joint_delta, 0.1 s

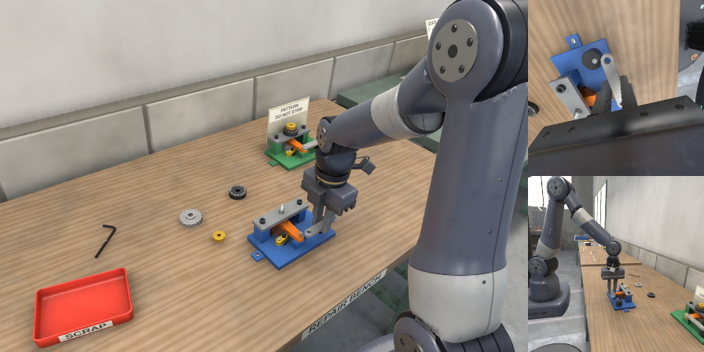R joints 19 23 106 0 51 -111, 400 -118 77, 0 0 -100, -100 -3 0, 17. Torso joints 484. Base. Camera 13 365 641, 63 -51 -59, -60 -80 5

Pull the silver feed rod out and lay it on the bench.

R522483565500453478483 B500500500
